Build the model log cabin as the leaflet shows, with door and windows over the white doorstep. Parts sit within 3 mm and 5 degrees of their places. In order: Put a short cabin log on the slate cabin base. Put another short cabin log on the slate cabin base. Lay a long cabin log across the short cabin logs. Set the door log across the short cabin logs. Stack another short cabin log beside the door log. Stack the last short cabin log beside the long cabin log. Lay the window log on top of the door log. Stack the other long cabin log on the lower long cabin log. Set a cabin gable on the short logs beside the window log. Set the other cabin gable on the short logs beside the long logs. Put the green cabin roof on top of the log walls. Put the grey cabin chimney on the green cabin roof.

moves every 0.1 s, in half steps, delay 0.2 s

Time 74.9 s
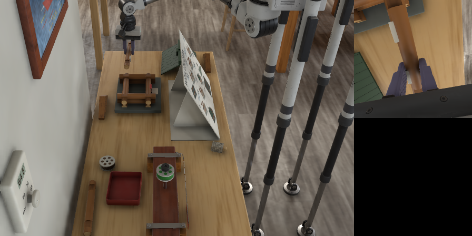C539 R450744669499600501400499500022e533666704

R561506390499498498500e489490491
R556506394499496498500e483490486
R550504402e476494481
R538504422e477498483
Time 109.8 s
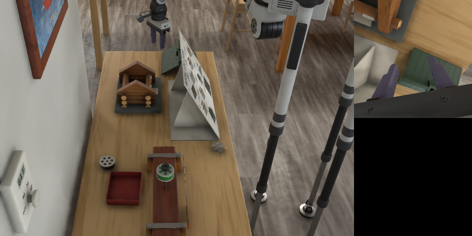C539 R484729671499600500429499571053e566655709

R552514587500440500500e578522517
R549516590503440500500e571522512
R549518582502442499500e566522509
R549516569502448499500e561520506
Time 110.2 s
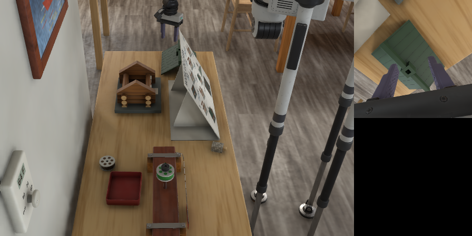C539 R495731690499600500405499532053e583660713

R542514548500460500500e549514502
R532510528500472500500e534508500
R516506513500484500500e517500498
Re504496499
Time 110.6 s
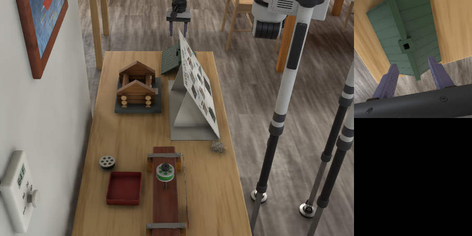C539 R504734701500600499400500501053e594663714

R500500500
hold
R500502497
R501514492
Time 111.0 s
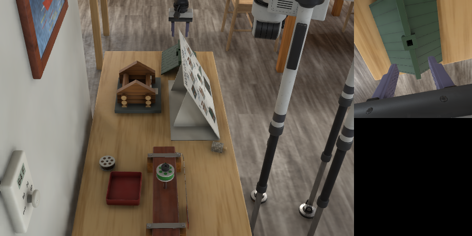C539 R505735702500600499400500499053e595663714

R501528483502500499500
R503546476
R502560475
R500562482
